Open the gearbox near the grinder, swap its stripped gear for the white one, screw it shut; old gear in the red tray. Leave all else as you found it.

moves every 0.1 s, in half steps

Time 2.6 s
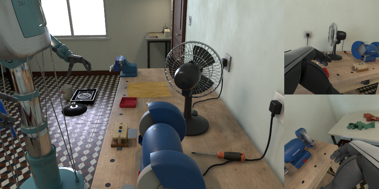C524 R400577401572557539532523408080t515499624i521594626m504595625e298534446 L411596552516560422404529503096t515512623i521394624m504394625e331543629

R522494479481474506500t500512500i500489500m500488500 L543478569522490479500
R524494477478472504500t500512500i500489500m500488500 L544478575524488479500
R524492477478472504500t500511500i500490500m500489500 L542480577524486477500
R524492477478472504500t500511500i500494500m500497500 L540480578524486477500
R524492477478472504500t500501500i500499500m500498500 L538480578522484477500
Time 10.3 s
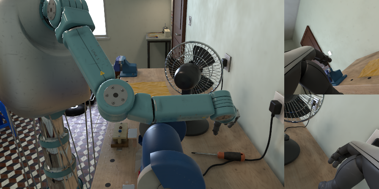C524 R568609420498594535578480560048t515515624i521578626m504578625e482561379 L413609580566567533456571445096t515512623i521394624m504394625e319572507

R512514500486474480500
R513514502484476481500
R511512502482476481500
R511512502482476481500
R511512504482478481500
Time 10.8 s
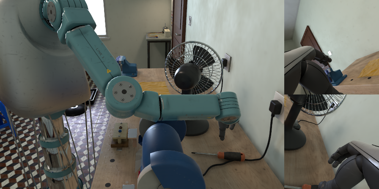C524 R572612419509597521557478579048t515515624i521578626m504578625e486560382 L413609580566567533456571445096t515512623i521394624m504394625e319572507

R511512504480478482500
R511512504478478482500
R511514504478480482500
R511514504478480482500
R509514504478480484500
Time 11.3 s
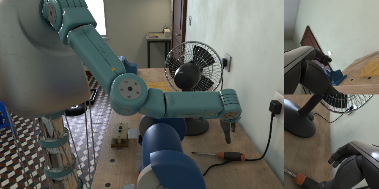C524 R575616420523597504537487592048t515515624i521578626m504578625e489560384 L413609580566567533456571445096t515512623i521394624m504394625e319572507

R507514503477480486500
R507516503479482486500
R505522503485488489500
R504532501491494494500
R506536499
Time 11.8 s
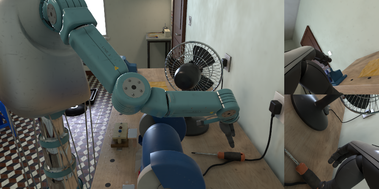C524 R577622420533594492524500597048t515515624i521578626m504578625e491560387 L413609580566567533456571445096t515512623i521394624m504394625e319572507

R506534499
R502522500
R500508500
hold
hold
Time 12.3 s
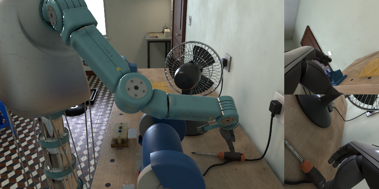C524 R578626420533594492524500597048t515515624i521578626m504578625e492561390 L413609580566567533456571445096t515512623i521394624m504394625e319572507

R505514493t500503500i500497500m500498500
R509530486t500506500i500494500m500495500
R510536488500502500500
R509534492m500495500
R505532497t501508499i500494499m500498500
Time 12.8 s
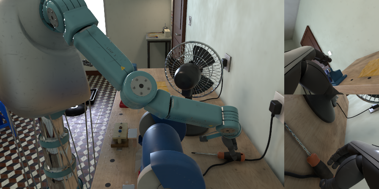C524 R580633417533594492524500597037t515521625i521573626m504574625e495561396 L413609580566567533456571445096t515512623i521394624m504394625e319572507

R502526500t500501500i500499500
R500516500m500499500
Ri500502500
Ri500501500
hold
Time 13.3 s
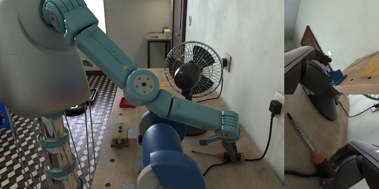C524 R580637417533594492524500597034t515522624i521572625m504572625e497561399 L413609580566567533456571445096t515512623i521394624m504394625e319572507

hold
hold
Rt500503500i500497500m500498500
Rt500505500i500495500m500496500
Rt500505500i500495500m500496500
Rt500505500i500494500m500495500
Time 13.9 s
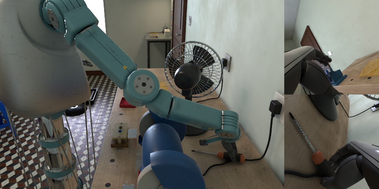C524 R580637417533594492524500597028t515525625i521569626m504568625e497561399 L413609580566567533456571445096t515512623i521394624m504394625e319572507

Rt500500499i500499500m500495500
Rt500502499i500498499m499500500
Rt501510498i500494498m500499499
Rt501518496i500490497m500498498
R500498500t502522494i499487496m501494498
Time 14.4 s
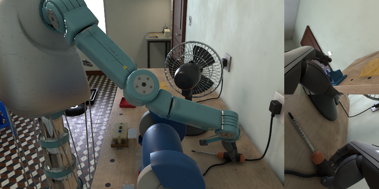C524 R580637417533594492524500597025t515527624i521568625m504567625e497561399 L413609580566567533456571445096t515512623i521394624m504394625e319572507

R500488500
R500474500t502519494i499486496
R496460501
R492454502
R490456502
